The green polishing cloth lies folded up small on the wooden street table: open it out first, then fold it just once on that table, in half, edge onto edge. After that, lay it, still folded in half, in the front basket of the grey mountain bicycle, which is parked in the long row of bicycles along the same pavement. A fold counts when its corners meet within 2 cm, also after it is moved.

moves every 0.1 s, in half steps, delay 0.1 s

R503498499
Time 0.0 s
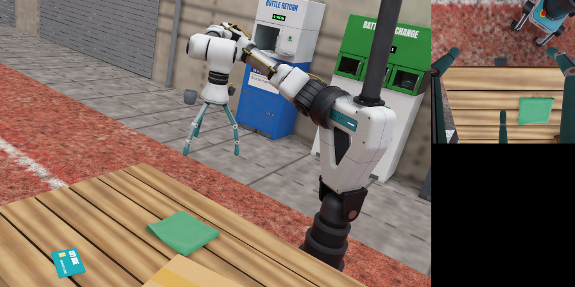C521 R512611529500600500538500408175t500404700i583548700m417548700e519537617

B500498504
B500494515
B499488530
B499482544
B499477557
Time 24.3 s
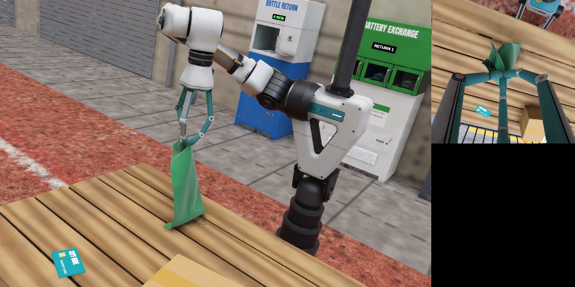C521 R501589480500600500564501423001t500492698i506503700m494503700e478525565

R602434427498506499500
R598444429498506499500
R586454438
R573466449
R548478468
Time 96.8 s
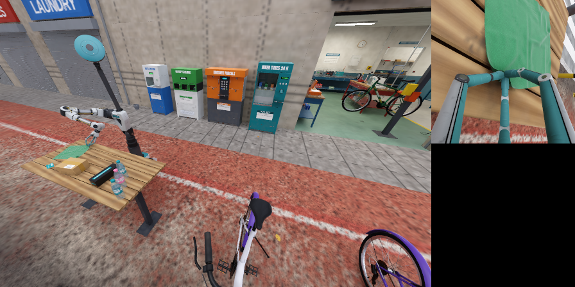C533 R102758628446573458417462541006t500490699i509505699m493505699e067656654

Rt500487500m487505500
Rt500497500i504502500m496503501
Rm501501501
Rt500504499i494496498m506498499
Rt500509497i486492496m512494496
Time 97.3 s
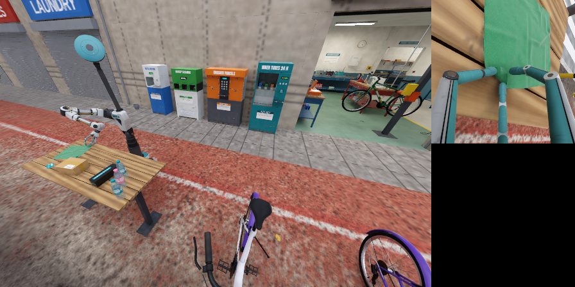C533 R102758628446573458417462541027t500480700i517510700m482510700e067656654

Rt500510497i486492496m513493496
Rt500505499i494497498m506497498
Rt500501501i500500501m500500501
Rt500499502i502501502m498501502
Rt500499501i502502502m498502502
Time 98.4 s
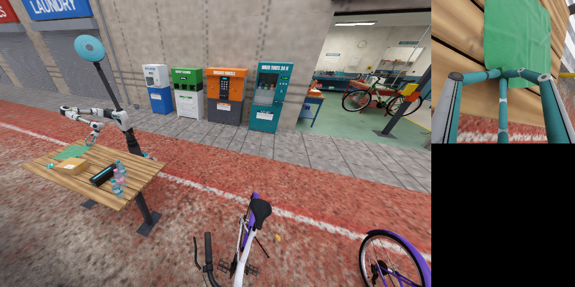C533 R103755628448576461416464541009t500487699i508504699m490506699e065651659

R502382484515512469500t500494500i509505500m493504500
R499384455515512469500
R500402421517512471500
R504424390517512471500e488500522
R506446371517512471500e505508485
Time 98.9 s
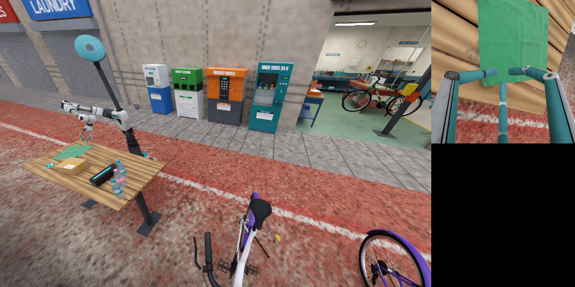C533 R104735622462589474414476545025t500481699i516509699m483509699e055646677

R507464362517512471500e513518461
R505476359515512469500e519526447
R503486357515512469500e526532434
R503490357514512471500
R503492363514512471500
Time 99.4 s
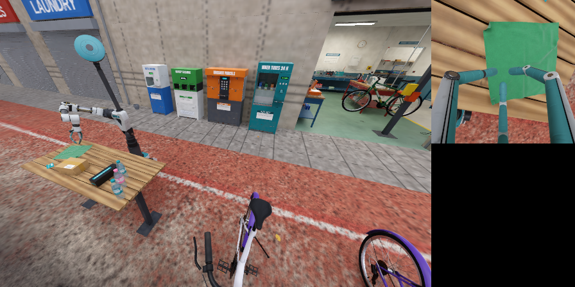C533 R106730596480597489414488550025t500481699i517509699m483509699e060649666

R501494376514514471500
R499496394514514471500
R500496424511512476500
R500498456
R502496482502502493500
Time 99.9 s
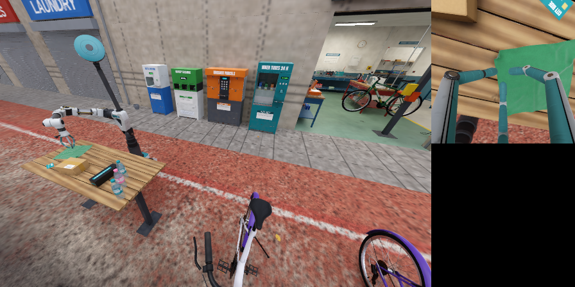C533 R107730574499600500418499557025t500481699i517509699m483509699e067657654

hold
hold
hold
R504526502499504501500
R507556502499508501500
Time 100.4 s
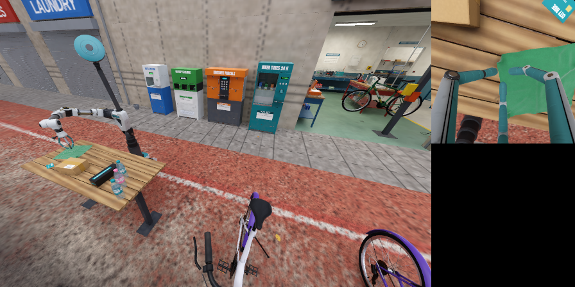C533 R107729573501600500418500558025t500481699i517509699m483509699e067657653

R508594503500510500500e495540489
R510616502500510500500
R508620503500510500500
R507614502500510500500
R504590502
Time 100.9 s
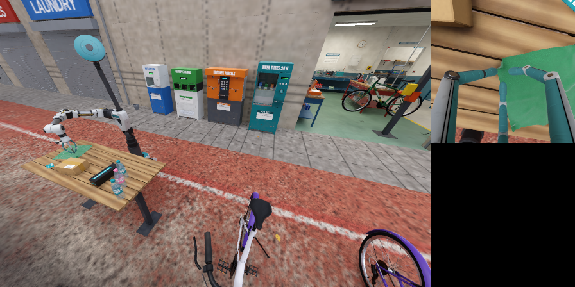C533 R108749573500600500422500563025t500481699i517509699m483510699e066666651

R504568502
R504538502
R503518503
hold
hold
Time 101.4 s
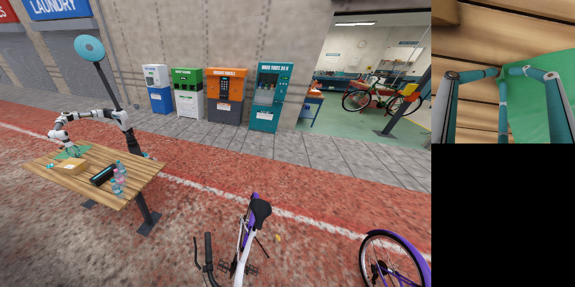C533 R108760573501600500424500565025t500481699i517509699m483510699e066670650

hold
hold
Rt500504500i496498500m504498500
hold
Rt500504500m504498500
Rt500504500i497498500m504498500
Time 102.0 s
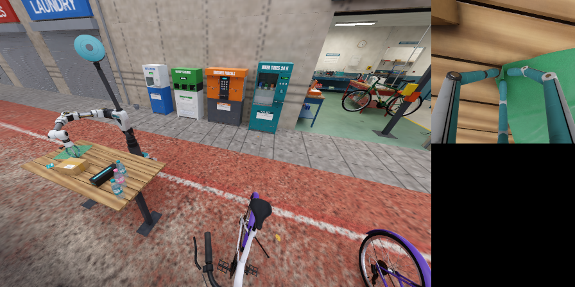C533 R108760573501600500424500565017t500485699i513507699m487508699e066671650

Rt500504500i497498500m504498500
Rt500504500i497498500m504498500
Rt500504500i497498500m504498500
Rt500504500i497498500m504498500
Rt500504500i497498500m504498500
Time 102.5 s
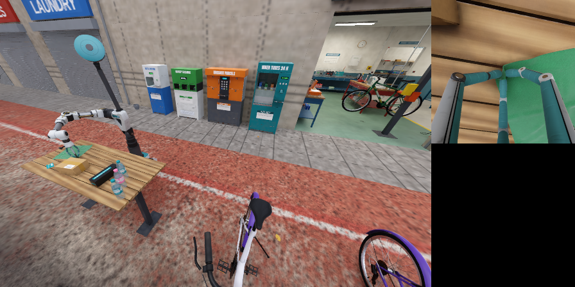C533 R108760573501600500424500565005t500492699i509505699m493504699e066671650

Rt500504500i496498500m504497500
Rt500505500m504497500
Rt500506500i496498500m505497500
Rt500507499i495497500m506496499
Rt500503499m507495499
Ri493496499m503497498
Ri492495498m503497498
Rt500507497i493496497m508495496
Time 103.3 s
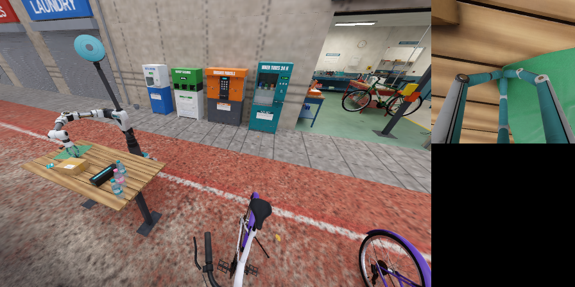C533 R108760573501600500424500565000t500494700i506504701m495504701e066671650

Rt500512496i487493494m515491494
Rt500517493i481489490m521487490
Rt500519492i479488489m522486489
hold
Rt500518493
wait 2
R486482502
R469464505497496500500
R442440505494484497500
R425428507490470493500
R412420508490460490500
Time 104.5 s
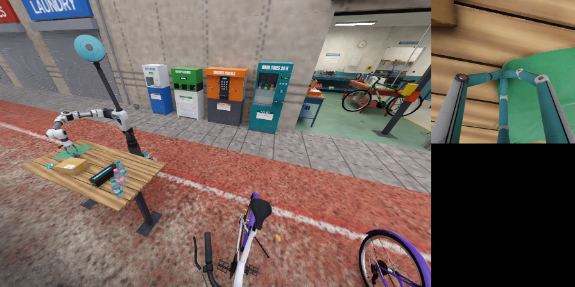C533 R102755573501600499421502561000t500494700i506504701m495504701e062668655

R406420508489456488500e453488564
R402420507489454488500
R398424505488454487500
R394444501488454487500
R388468495486454488500
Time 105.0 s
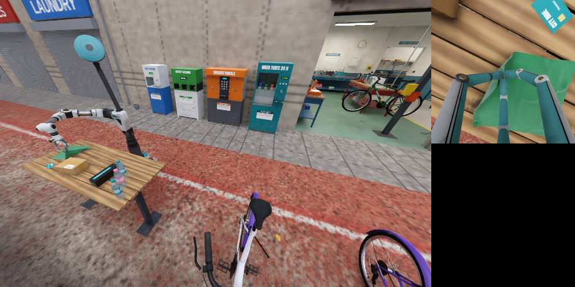C533 R084740574511599493407513534000t500494700i505504701m496504701e053667667

R386504486486454488500
R387532479486452488500
R396556477488452490500
R403570476488452490500
R412580473488454490500i480487490
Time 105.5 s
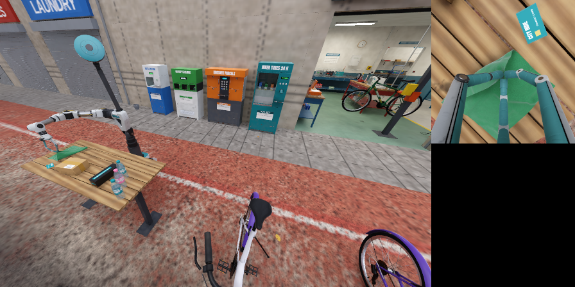C533 R062743571523597490403523502000t500494700i505504700m496504701e052676667

R417582473486454488500
R429574476488456490500
R443562483488458490500
R464540487489468494500
R482520495492480497500
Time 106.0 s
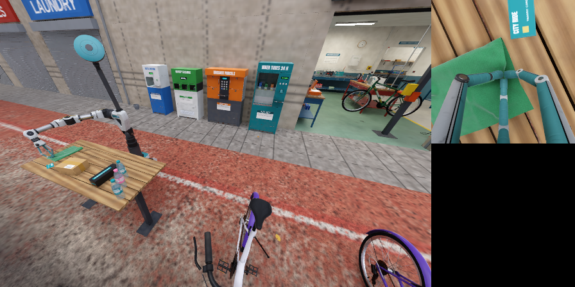C533 R047758565534593491409531471000t500494700i505504700m496504701e062689652

hold
hold
hold
hold
R510476510
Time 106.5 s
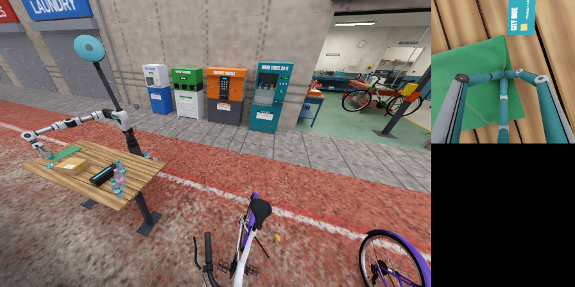C533 R045759564536593490412531464000t500494700i505504700m496504701e065690650

R515454516
R525426523498502504500
R533414535e444442572
R542412548497502506500
R545420565497500506500
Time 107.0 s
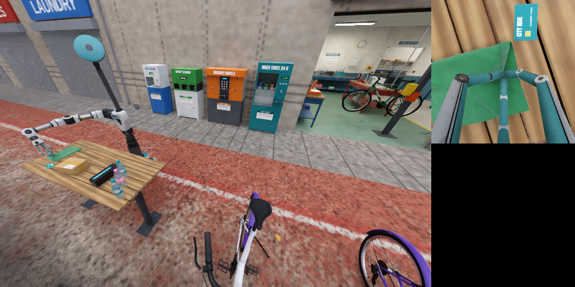C533 R049747568533594489411528465000t500494700i505504700m496504701e055681662

R544434579496500507500
R535444590494500505500
R519456597494500505500
R500470596496500504500
R473498585497500506500
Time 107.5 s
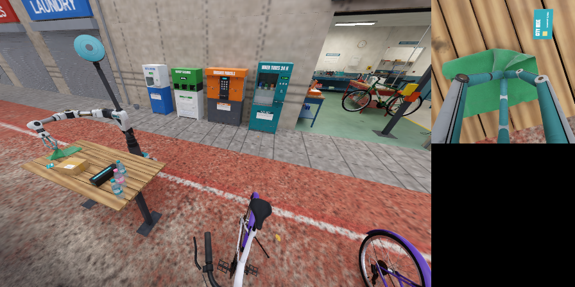C533 R054737585529595486409522464000t500494700i505504700m496504701e043675685

R452524569497502506500
R437548553498502507500
R428558540497502506500
R420556520497500508500
R414550501496500507500
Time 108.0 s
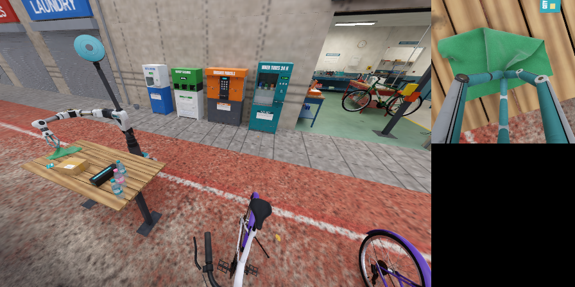C533 R041745595525595483408518465000t500494700i505504700m496504701e039678696

R411540481497500508500e510510469
R413534469497502508500e513512447
R421524462495502510500e516510441
R432516462494502508500
R456508473
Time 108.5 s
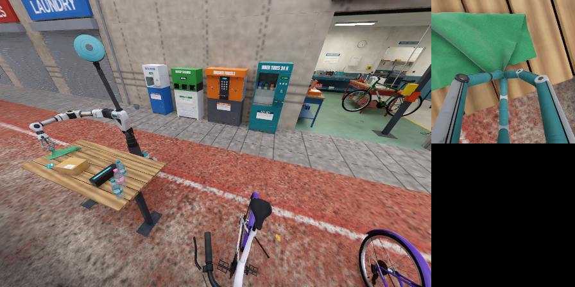C533 R024752590520596481407512465000t500494700i505504700m496504701e042681688

hold
hold
R503496500500500503500
hold
hold
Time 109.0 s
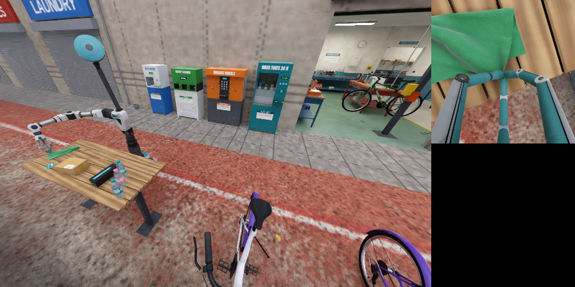C533 R021753588519596480407511465000t500494700i505504700m496504701e042681686

hold
R498504486
R494510467
R493518449501498501500
R496520440500496503500
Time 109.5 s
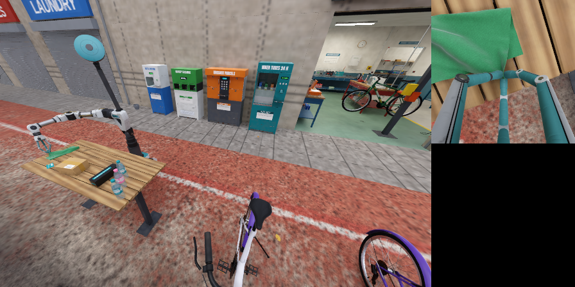C533 R019755582518596480407510465000t500494700i505504700m496504701e045682680

R505520438
R511518438500496503500
R516516444
R519512453500498503500
R515506469500498503500
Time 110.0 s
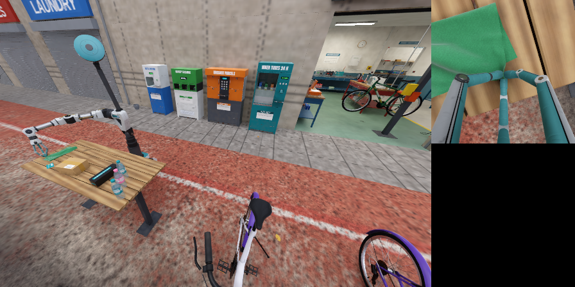C533 R020759571518597481408510462000t500494700i505504700m496504701e054686664

hold
hold
hold
hold
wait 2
R505496506
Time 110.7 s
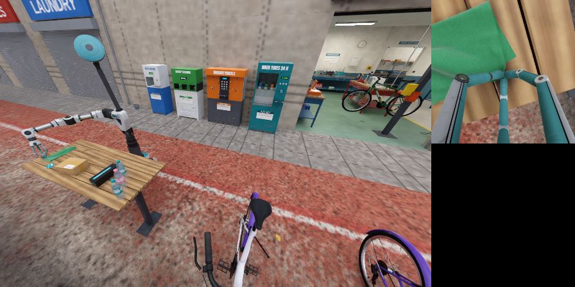C533 R021760569517597481408509462000t500494700i505504700m496504701e056687660

hold
hold
R507496504
R507496504
hold
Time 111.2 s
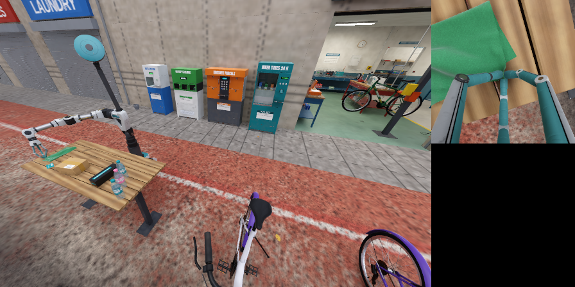C533 R021760569517597481408509462000t500494700i505504700m496504701e055686661

hold
Ri481487490
Rt500511495i487491493m514490493
Rt500500498i499498497m502497497
Rt500493499i507502499m493502499
Rt500492500i508504500m491504499
Rt500493500i508504501m491504500
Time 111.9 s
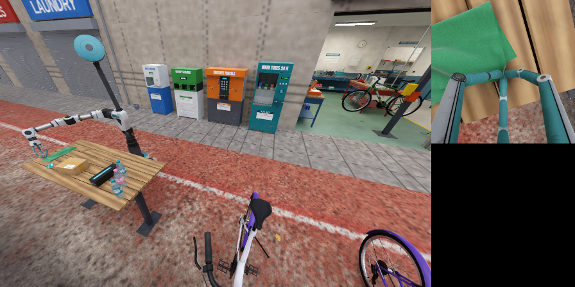C533 R021760570517597481408509462010t500488699i510506699m490505699e055686661

Rt500498500i503502500m497502500
hold
hold
Ri499500500
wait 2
R504470507503494503500t500494500i505503500m495503500
R505442514503488506500t500493500i506503500m494503500
R512414536505484509500
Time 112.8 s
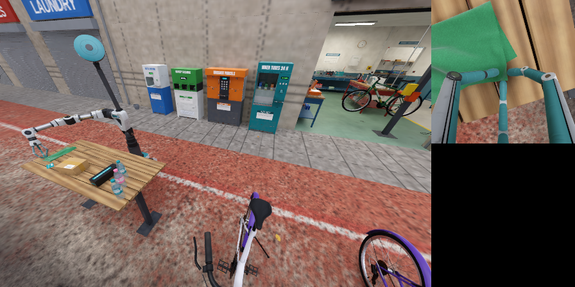C533 R021757570517597482409509460025t500480699i516510699m483510699e055685661

R521406560505482509500
R534416589505480509500
R546432608505480509500
R557448619507480507500e446462627
R564458624507480507500
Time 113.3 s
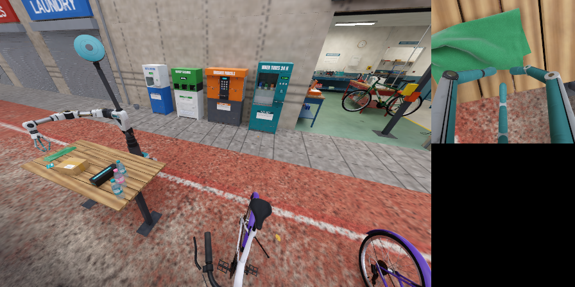C533 R027742586512598487414504448030t500479699i518511699m481510699e045674682

R567470627507480507500
R568480628507480507500
R566490630507480507500
R566496630507480507500
R565502628508480509500
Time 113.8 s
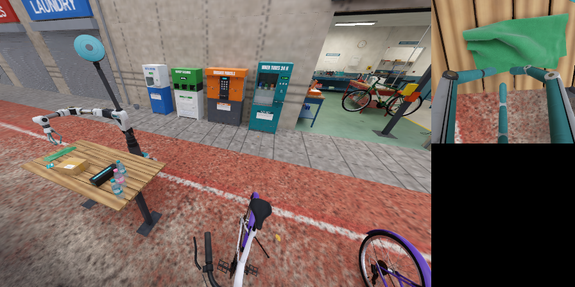C533 R040738614507600493423501436030t500479699i518511699m481510699e038673706

R564506627510480507500
R562512622510480507500
R561518615508480506500
R553520601507482507500
R545518581507482507500
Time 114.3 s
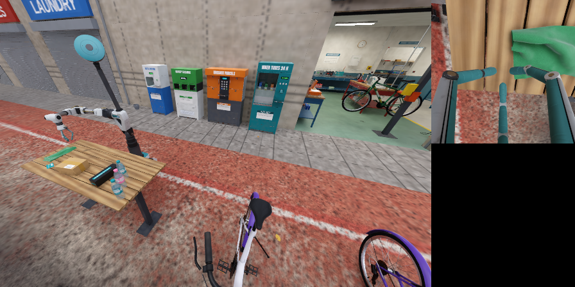C533 R050741636502600498431500428030t500479699i518511699m481510699e037678725

R529512552
R517506527
hold
hold
hold
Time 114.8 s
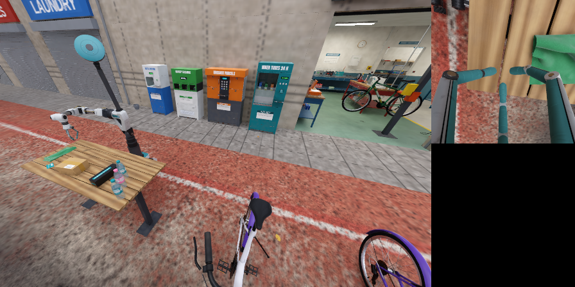C533 R054743642500600500435500424030t500479699i518511699m481510699e038679729

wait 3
R501498499
hold
R501498499
hold
hold
R507502472500490500500t500502500i498499500m502499500
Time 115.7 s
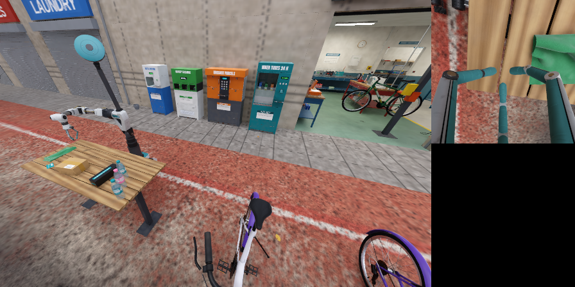C533 R054743642500600500435500424030t500479699i518511699m481510699e038679729

R510510444500480500500t500505500i496498500m504498500
R517524410500472500500m504498500e497472412
R520540396500470500500t500501500i499499500m501499500e500472401
R520560407499474501500t500505499i493496498m507496498
R516574430499480501500t500502500i499499500m502499500
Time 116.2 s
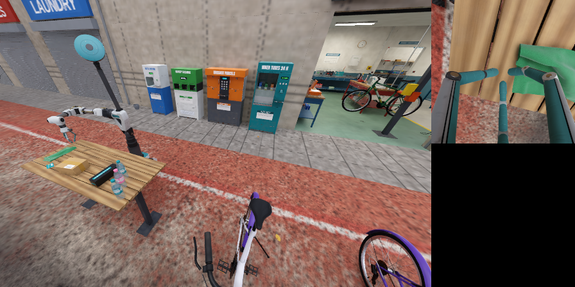C533 R056749627500600501448501415019t500484699i514508699m486508699e037675713

R510572458499488501500t500504499i495497499m505498499
R506558480t500499501i502501501m498501501
R504536496m498501501
hold
hold
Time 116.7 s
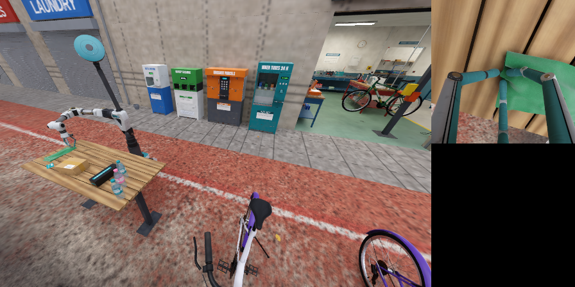C533 R057760621500600500453500412017t500485700i513507699m487507699e038677707

hold
R503498500
hold
Rt500506500i496498500m504497500
hold
Rt500506500i496498500m505497500
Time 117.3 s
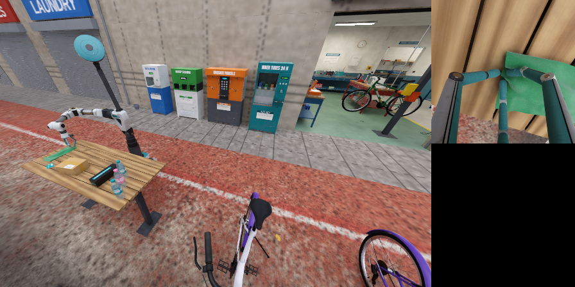C533 R057761621500600500453500412010t500490700i510506699m490505700e038677707

Rt500506500i496498500m505498500
Rt500506500i496498500m505498500
Rt500506500i496497500m505498500
Rt500507499i496496500m505497500
Rt500507499i495496499m506496499
Rt500504499i498498499m507496499
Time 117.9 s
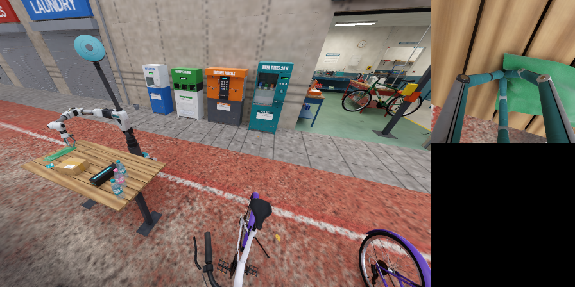C533 R057760621500600500453500412001t500495701i508506701m495503701e038677707

Rt500507497i494495497m507496497
Rt500513494i487491494m514492493
Rt500518492i481487491m520489490
Rt500519492i479486490m521488489
Ri480486491
hold
Rm520488490
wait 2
R506484497
R507468493
R510452490
R512446489
R509458492
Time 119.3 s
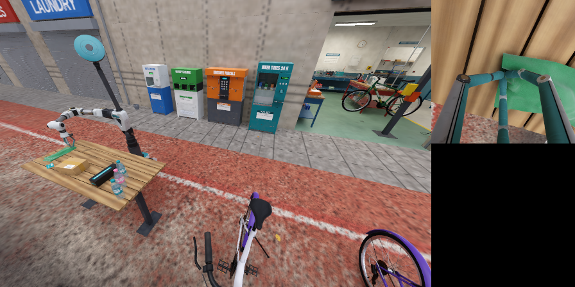C533 R058756620500600500453500412000t500496700i507506700m495503700e038675706

R506474495
hold
hold
hold
hold
hold
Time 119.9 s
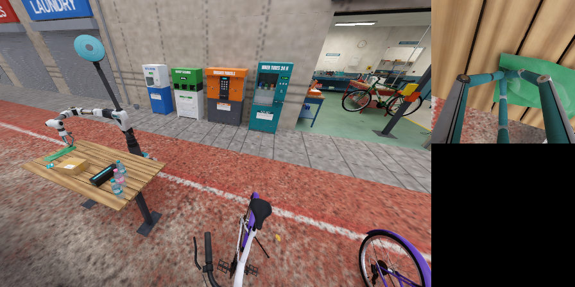C533 R058752619500600500453500412000t500496700i507506700m495503700e038675706

hold
R503494500
R503476494501500501500
R506454486504502504500
R514434471507506510500e513464449
R527426458512508516500e522450422
R542434442515510519500
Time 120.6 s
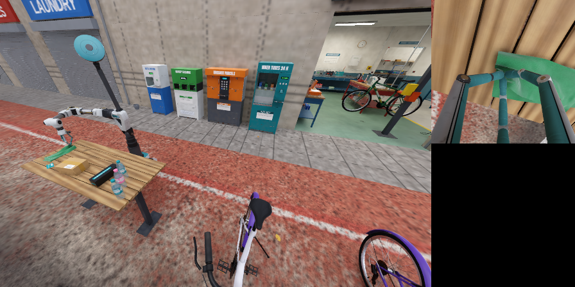C533 R059744616496600503451501413000t500496700i507506700m495503700e040670699

R555452432516512520500
R563482430516512520500
R566510433516512520500
R563540441515512522500
R558560448515512522500
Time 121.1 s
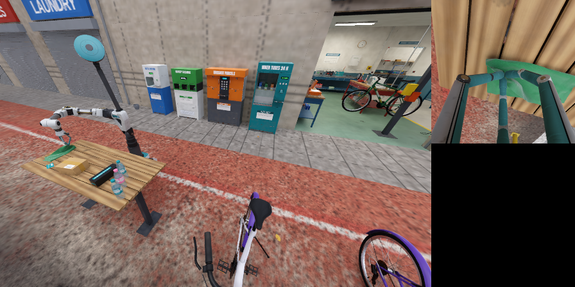C533 R070741603483597516443504418000t500496700i507506700m495503700e050663675

R554574458515512522500
R548580463516512520500
R541576473515512519500
R532566481515510519500
R522544491
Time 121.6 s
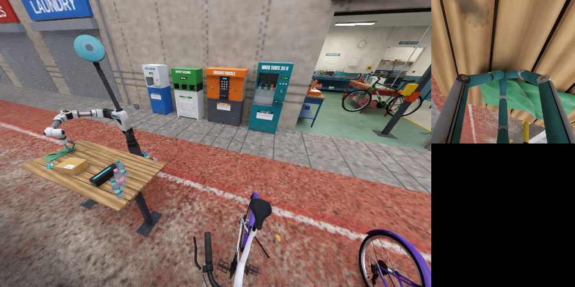C533 R078756597472592529436505423000t500496700i507506700m495503700e062669655

R510522496505504509500
hold
R501498501
Re503498497
hold
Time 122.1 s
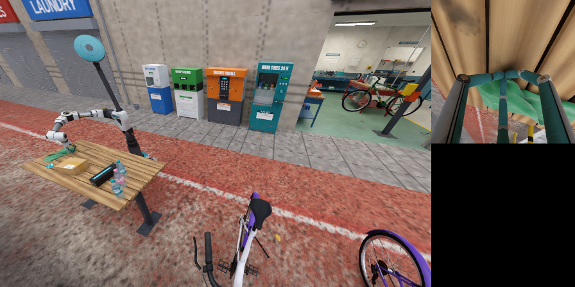C533 R078759596469590531435504424000t500496700i507506700m495503700e064671652

hold
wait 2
Rt500515494i483488492m518490491
Rt500503497i493494496m506497496
Rt500490499i505500499m493504499
Rt500486499i509503499m489507499
